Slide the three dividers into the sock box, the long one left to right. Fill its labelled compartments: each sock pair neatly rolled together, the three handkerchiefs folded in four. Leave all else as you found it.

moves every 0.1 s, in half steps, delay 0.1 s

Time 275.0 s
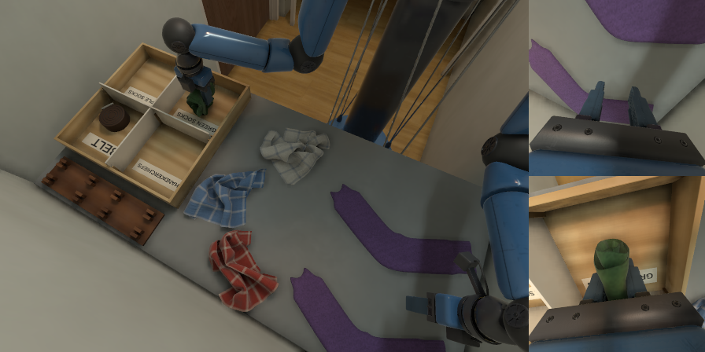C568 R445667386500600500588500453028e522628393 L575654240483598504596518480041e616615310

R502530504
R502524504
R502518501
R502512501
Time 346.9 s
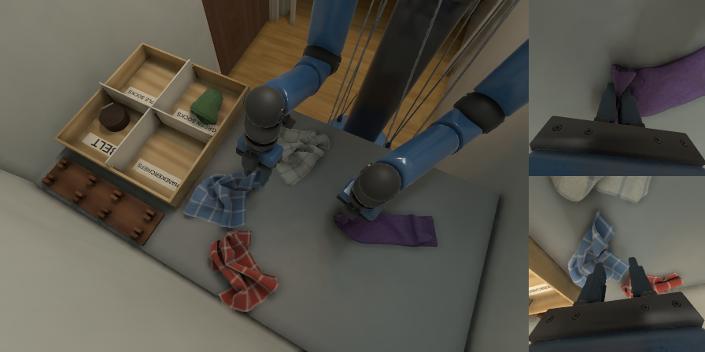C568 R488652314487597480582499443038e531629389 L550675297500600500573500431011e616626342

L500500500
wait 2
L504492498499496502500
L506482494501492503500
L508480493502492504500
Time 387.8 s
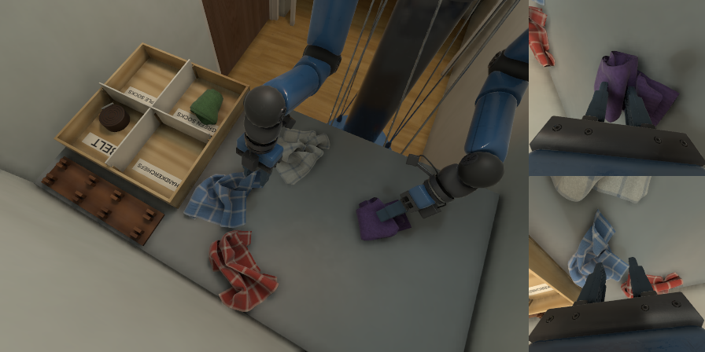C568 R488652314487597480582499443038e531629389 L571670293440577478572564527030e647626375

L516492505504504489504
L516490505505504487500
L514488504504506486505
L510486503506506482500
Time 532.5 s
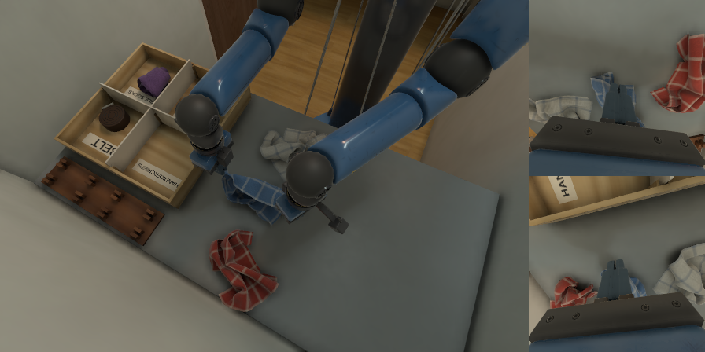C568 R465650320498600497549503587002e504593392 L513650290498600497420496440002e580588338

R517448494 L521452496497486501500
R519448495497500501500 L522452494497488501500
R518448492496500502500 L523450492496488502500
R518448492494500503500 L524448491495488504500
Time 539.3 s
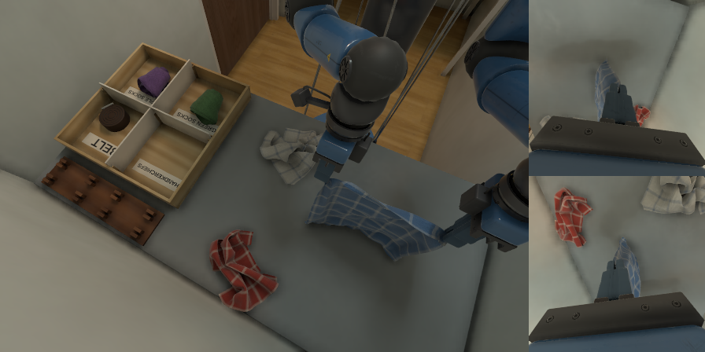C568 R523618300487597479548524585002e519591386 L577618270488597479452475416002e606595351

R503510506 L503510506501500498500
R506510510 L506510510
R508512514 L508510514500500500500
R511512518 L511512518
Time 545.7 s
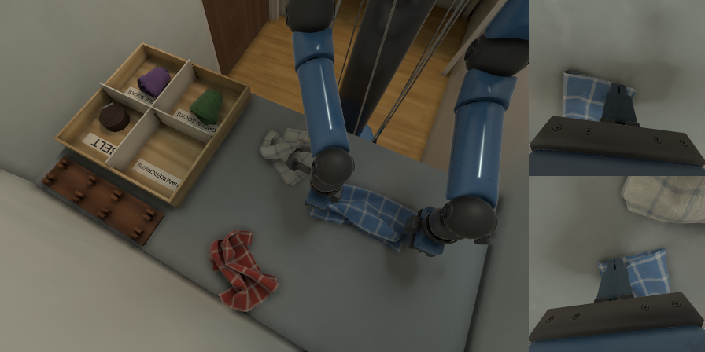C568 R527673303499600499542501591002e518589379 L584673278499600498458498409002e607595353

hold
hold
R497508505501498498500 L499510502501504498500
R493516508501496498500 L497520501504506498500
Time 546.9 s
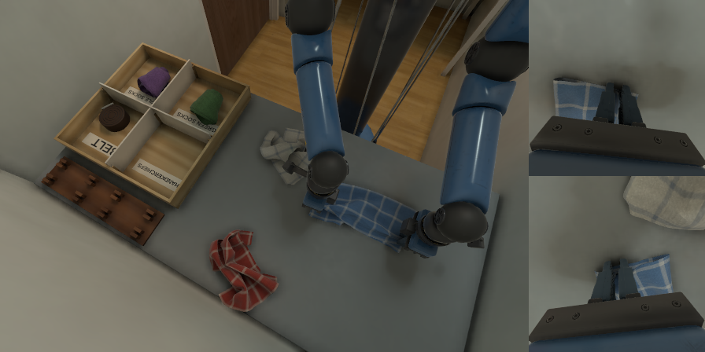C568 R526677304500600499540501592013e518589378 L584677278500600500455500411013e606595351

hold
R500498500500500500507 L498498499500500500508
R498500496 L498498496
R495500493500500500506 L497500494500500500507
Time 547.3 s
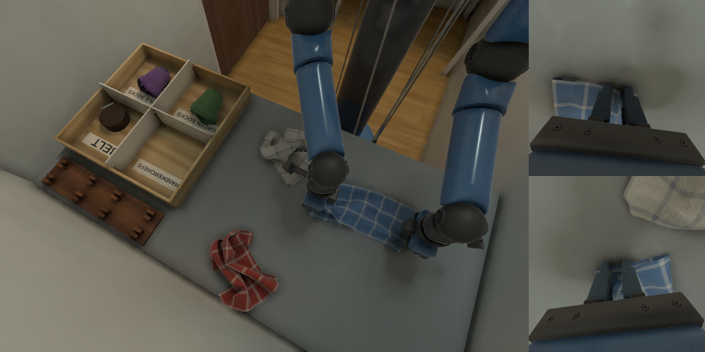C568 R526677304500600499540501592020e518589378 L584677277500600500455500411021e606595350

R495500493 L495500493
R497500494500500500506 L495500493500500500508
R497500494 L495500493
R497498494 L497498494
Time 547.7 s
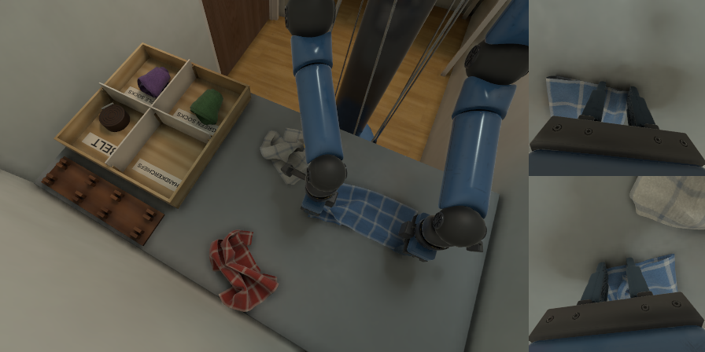C568 R525677302500600499540501592032e518588376 L583677276500600500455500411036e605595348

R497498494 L497498494
R499500495 L496500491
R499500495
R499498497 L499498497
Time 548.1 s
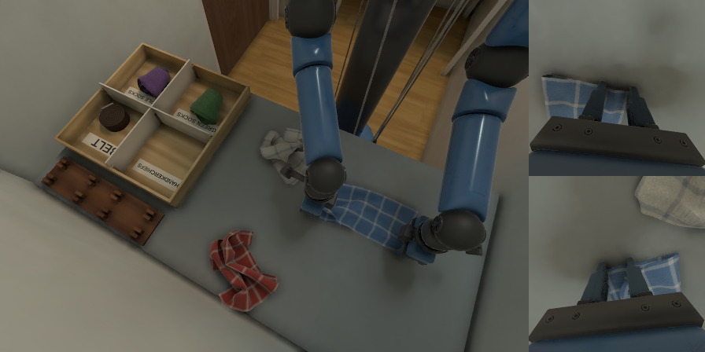C568 R525677301500600499540501592032e518587374 L582677274500600500455500411036e605594347

R498486499 L500486500
R500472500 L498470499
R500456500 L500456500
R500450500 L500450500
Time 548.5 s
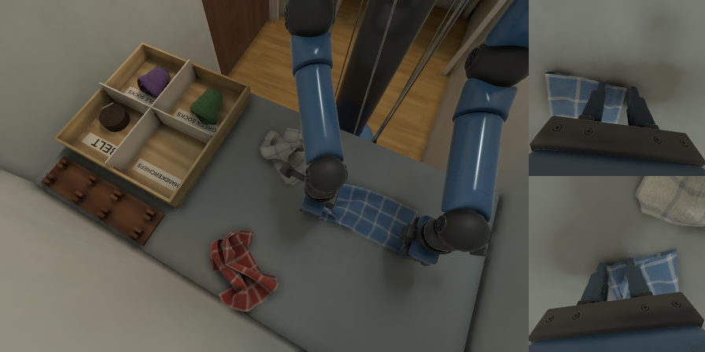C568 R524671300500600499540501592032e518588377 L582671274500600500455500411036e605595348

R500466500 L500468500
L500490500
L500500500
hold
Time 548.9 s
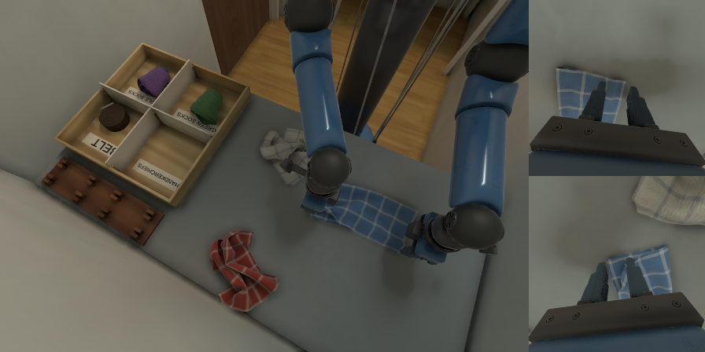C568 R524667300500600499540501592032e518589378 L582667274500600500455500411036e605595349

hold
R507492508501498498497
R514486515501498498495
R517486519500498500500
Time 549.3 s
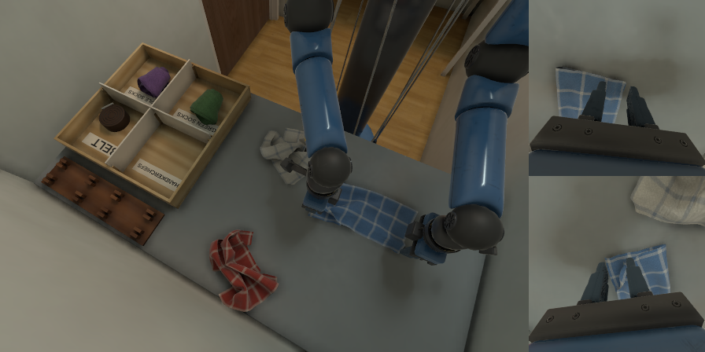C568 R526665302500600500539500592027e518589380 L582667274500600500455500411036e605595349

R517490519502496501497
R517494519
R517496519501496498497
R516500521
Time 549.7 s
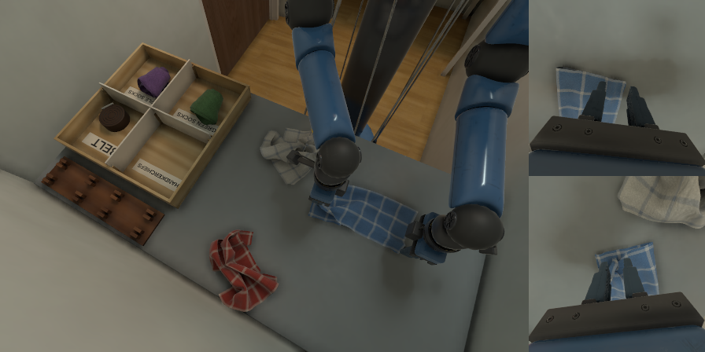C568 R530664306500600500537500593021e518591384 L582667274500600500455500411036e605595349

R516502521500498500496
R516504521500496500500
R516508521500496500496
R516512521
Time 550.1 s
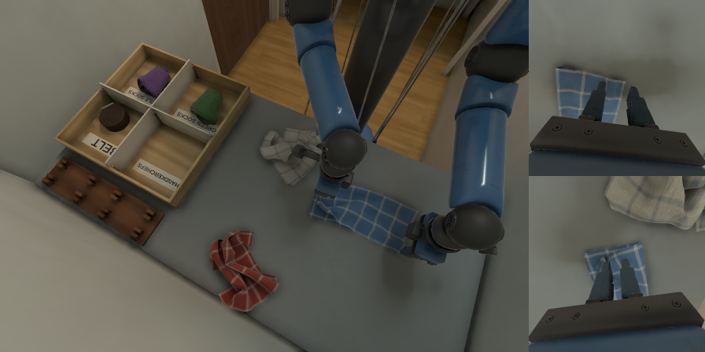C568 R533665311500600500535500594013e519592388 L582667274500600500455500411036e605595349

R514514520500498500500
R508508514
R502502504
hold
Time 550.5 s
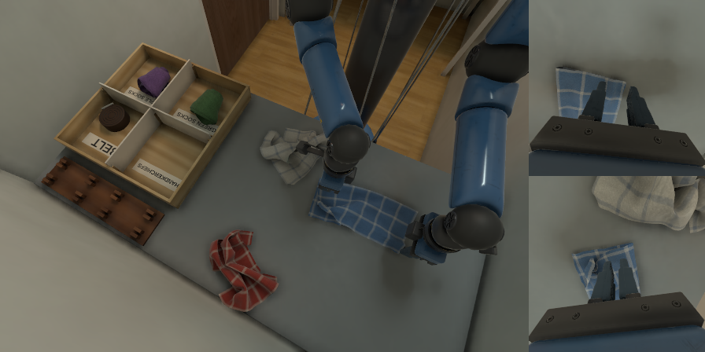C568 R535667313500600500534500594013e519593390 L582667274500600500455500411036e605595349

hold
R498518492
R497536485
R497538485
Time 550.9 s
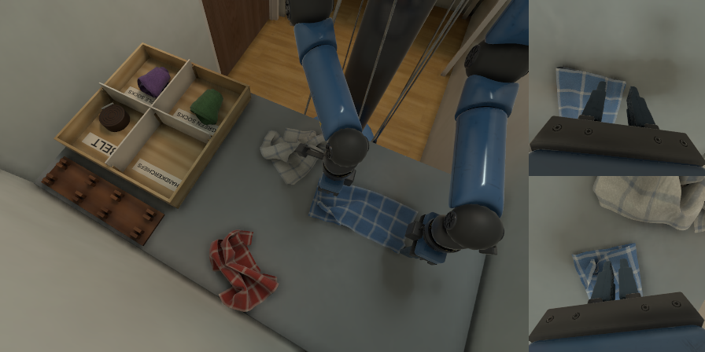C568 R535671312500600501534499594013e519592387 L582667274500600500455500411036e605595349

R497532489
R499526495
R501516498
R500508500
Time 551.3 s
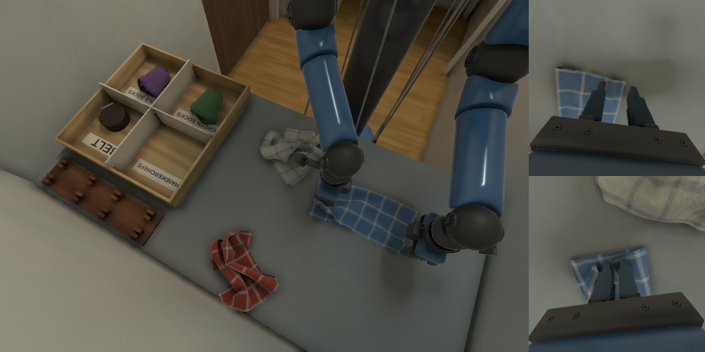C568 R534677310500600501534499594013e520591383 L582667274500600500455500411036e605595349

R499502502500498500508
hold
R500500500
hold
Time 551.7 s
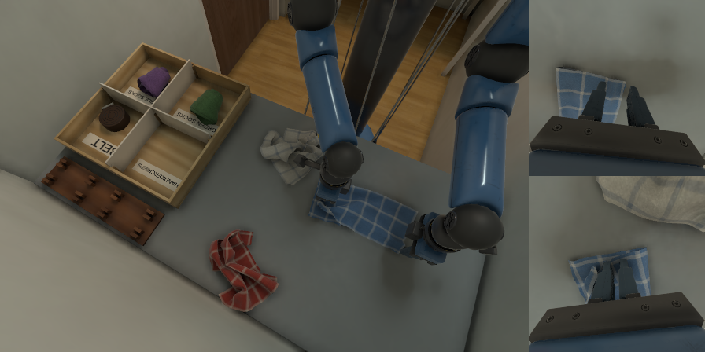C568 R534677310500600501533499594013e520591383 L582667274500600500455500411036e605595349

hold
hold
R500498500500502500508
R499500497
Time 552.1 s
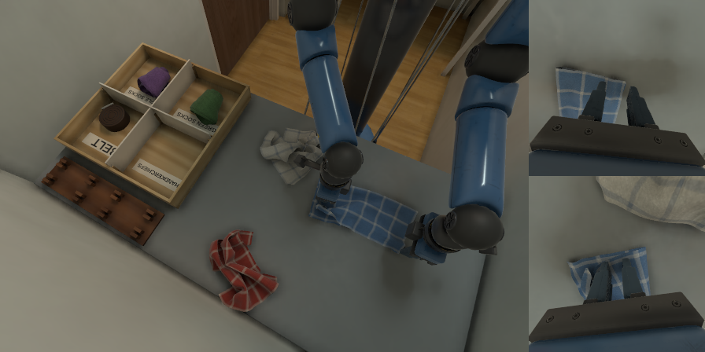C568 R534677310500600501533499594029e520591383 L582667274500600500455500411036e605595349

R499500495500500500508
R498500492
R496498491500500500508
R496498491
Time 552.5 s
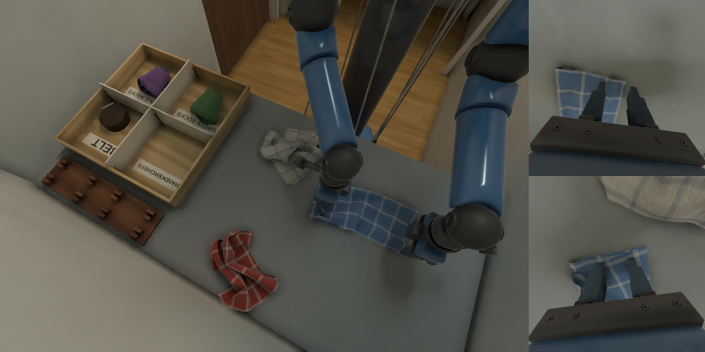C568 R534677308500600501533499594045e520590381 L582667274500600500455500411036e605595349

R498500492500500500508
R498500492
R496500491500500500508
R496500491
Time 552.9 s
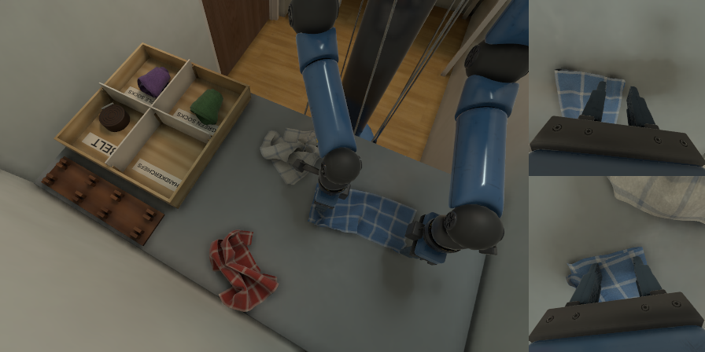C568 R533677306500600501534499594061e520589379 L582667274500600500455500411036e605595349

R498498492498500499508
R498498492
R497500494499500502508
R496500491
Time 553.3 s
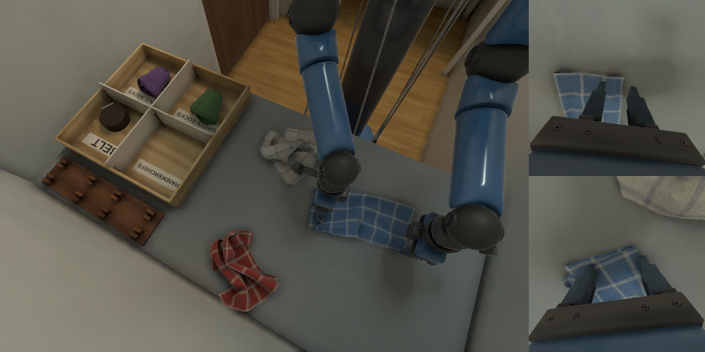C568 R532677304500600500534500594077e520589378 L582667274500600500455500411036e605595349

R498500492
R498498492
R497496494
R498488496
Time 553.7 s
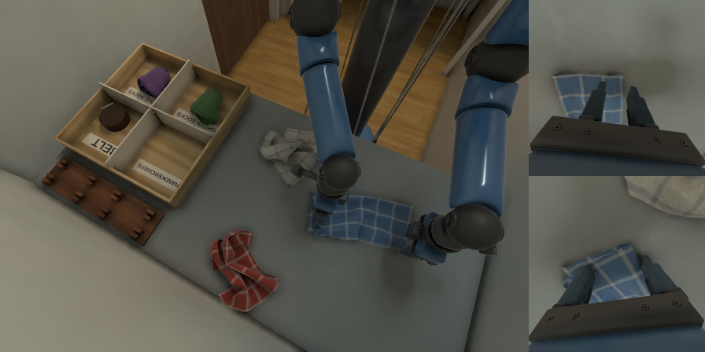C568 R532677303500600500534500594077e520588376 L582667274500600500455500411036e605595349

R498476499
R500462500
R500456500
R501472503
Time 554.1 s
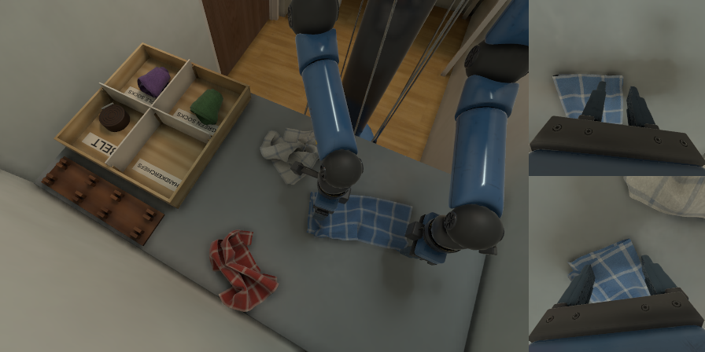C568 R532669302500600500534500594077e520589379 L582667274500600500455500411036e605595349

hold
hold
R499498497
R499498497501500498496 L500498500
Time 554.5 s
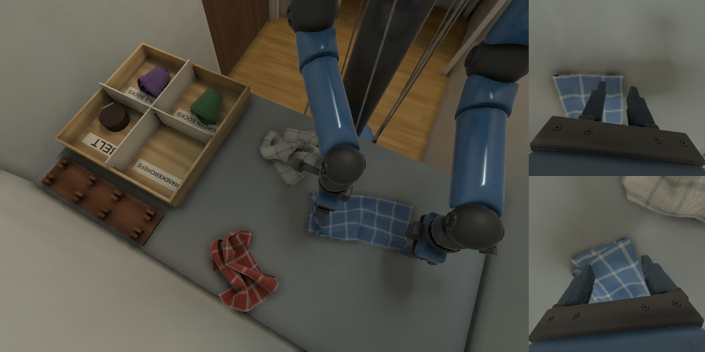C568 R532668303500600500534500594077e520589379 L582667274500600500455500411036e605595349

R498496499501510498500 L503494502
R497494498500520500492 L508488502
R495492497500524500500 L510486503
R496492495500524500489 L510486503
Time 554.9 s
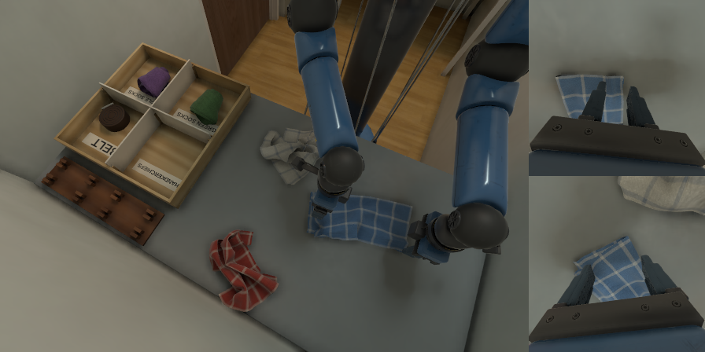C568 R531667302501600500545499589069e519589379 L583665274500600500455500411036e606595350

R496494495500524500500 L510486503500502500500
R495496497500526500496 L508486502
R497496498500526500500 L508488502
R497496498500524500496 L508486502
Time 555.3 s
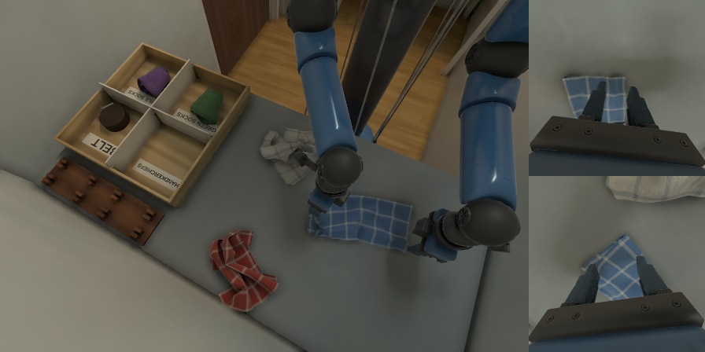C568 R530666301501600500561499579062e519589378 L585662274500600500454500411036e606595351

R496496495500524500500 L510486503
R498496496500524500496 L509486505
R497498498500524500500 L509488505500502500500
R495498497500524500496 L509488505
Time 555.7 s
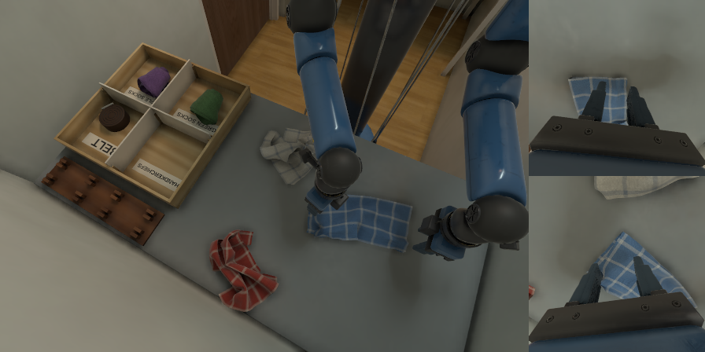C568 R529666300501600500575499566054e519589378 L587659275500600500454500411036e607595353

R495500497500524500500 L506486506
R497500498500524500500 L506486506
R498500496500526500500 L506486506
R498500496500526500497 L508486507
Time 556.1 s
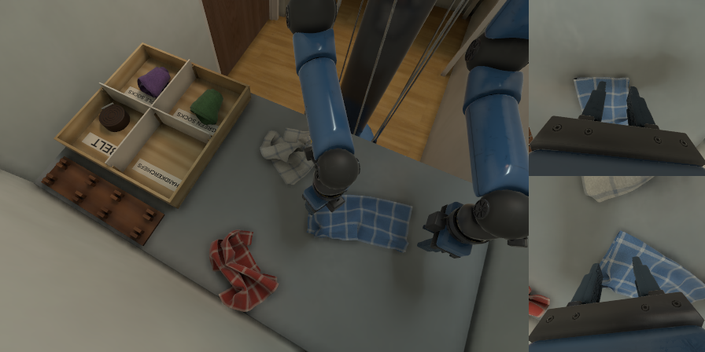C568 R528666300501600500586499551050e519588377 L588656277500600500454500411036e607595354

R498500496501526498500 L508484507
R496502495501528498500 L507486508
R496504495501528498500 L507486508
R498504496499526497496 L508484509
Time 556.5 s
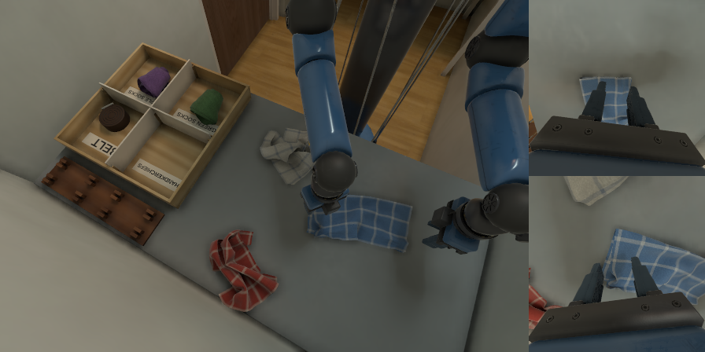C568 R528666299502600501595498532047e518588375 L590653278500600500454500411036e608595356

R498504496499526497500 L507484508
R497506498501526498500 L507486508
R498506496500526500500 L507486508
R498508496500526500497 L507486508
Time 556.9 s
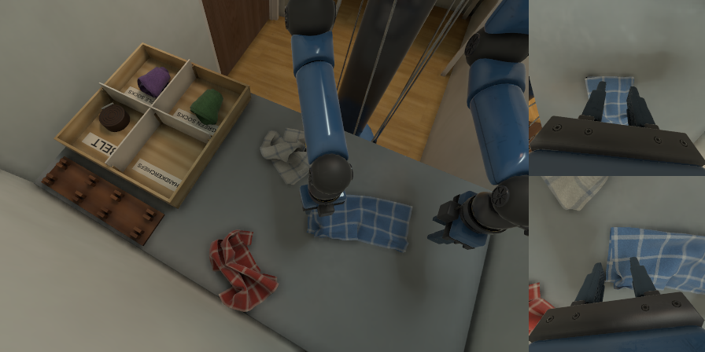C568 R527668298503600500599497512043e518587375 L592650280500600500454500411036e608595358

R498508496501528498500 L507488508
R499508497499528497500 L505490507
R499508497499526497500 L503490506
R498508499501524498500 L503492506
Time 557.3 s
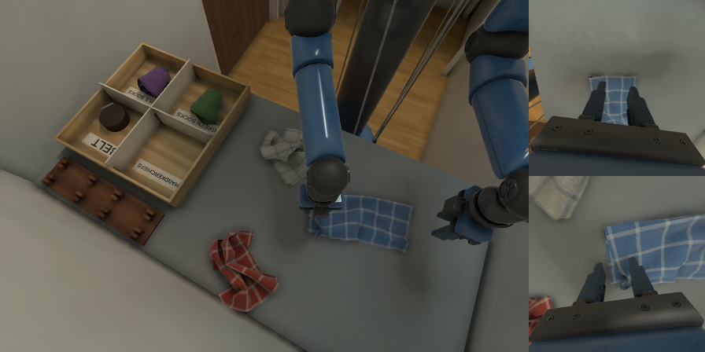C568 R527670297505600499599495491040e518587374 L593647282500600500454500411036e609595360

R500510500500514500500 L503492506
R500512500500504500497 L504494505
R500516500500500500497 L502496504
R500518500500500500497 L502496504
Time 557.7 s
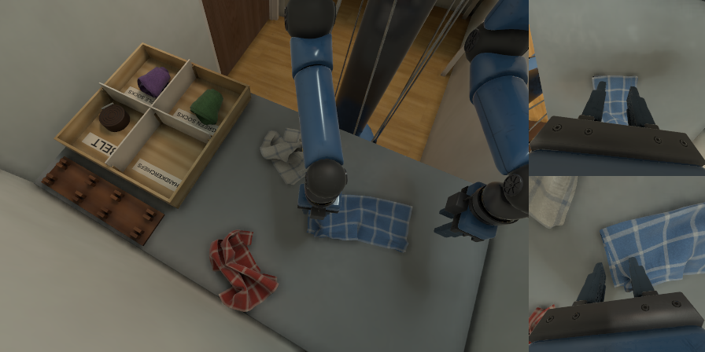C568 R527672297505600499599495484040e518586372 L593646283500600500454500411036e609595361

R502520501500500500497 L501496503
R500520500 L501498503
R500512500
L500498500
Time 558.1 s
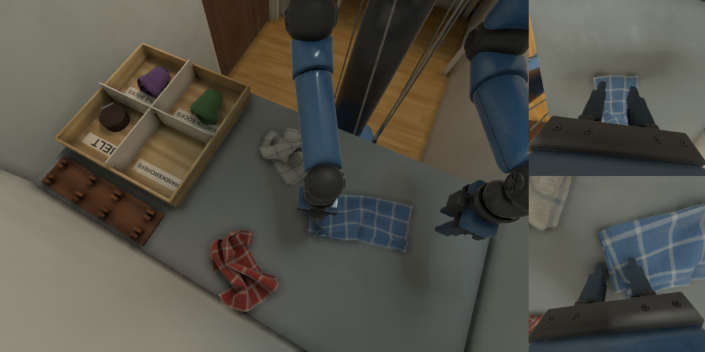C568 R527676297505600499599495484037e518585370 L594646283500600500454500411036e609595361

hold
hold
hold
R500502500
hold
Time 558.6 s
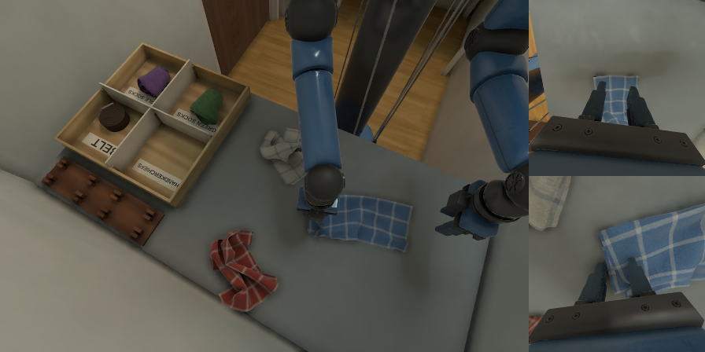C568 R527677297505600499599495484037e518585370 L594646283500600500454500411036e609595361

hold
R499502502
hold
R502502501500500500493
R504500500
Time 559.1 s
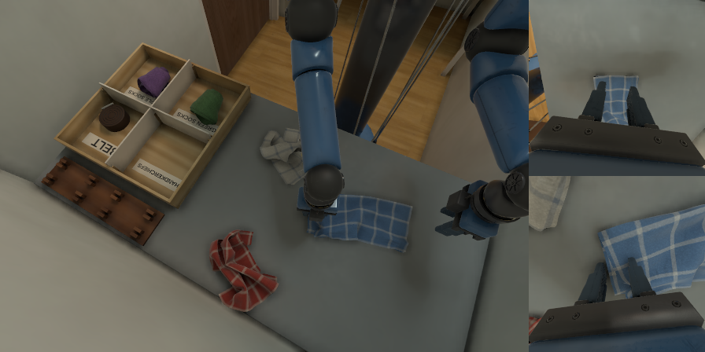C568 R527677297505600499599495484037e518585370 L594646283500600500454500411036e609595361

R507500500500500500486
R508500498
R508498498500500500490
R508500498500500500490
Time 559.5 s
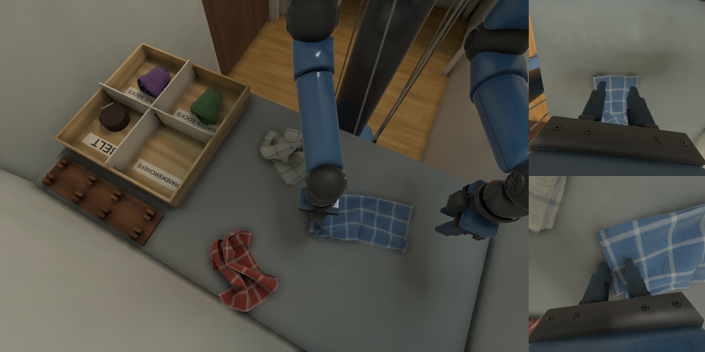C568 R528677297505600499599495485023e519585370 L594646283500600500454500411036e609595361

R509504501500500500490
R510504499500500500490
R510504499500500500490
R508504498500500500490
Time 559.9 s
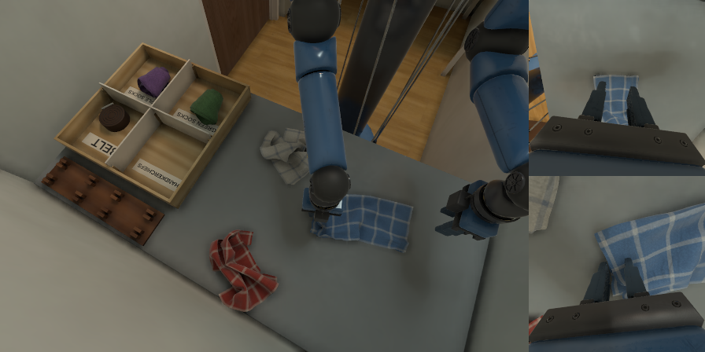C568 R530678297505600499599495484023e519584369 L594645283500600500454500411036e609595361

R503504499500500500492
R500504500500500500492
R499504502500500500492
R499504502500500500492
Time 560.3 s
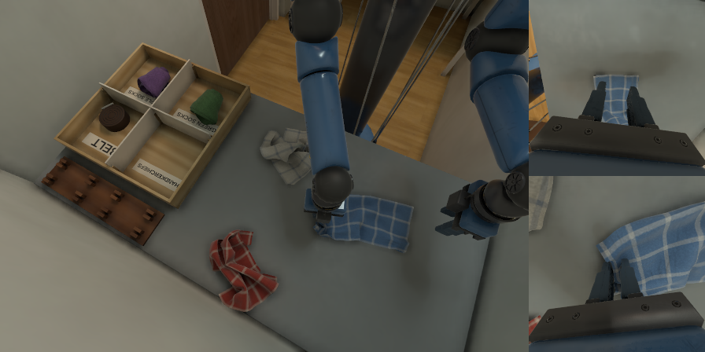C568 R531678296505600499599495484011e520584368 L594646283500600500454500411036e609595361

R499504502500500500495
hold
hold
hold
